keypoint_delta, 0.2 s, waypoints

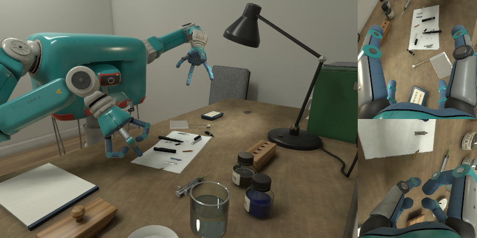R -103 255 520, 58 80 -12, 27 -33 -90, 6, tips 0 0 123, 19 0 91, 0 19 91, -19 0 91. L 64 100 924, -12 61 -79, -93 -35 -13, 126, tips 0 73 123, 73 0 123, 0 -73 123, -73 0 123. Camera 315, 0 31 95, 100 1 0

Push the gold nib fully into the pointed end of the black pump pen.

R519519511492505496494501489t500500501i500500500m500501500r500500500 L500500500499500500499499500
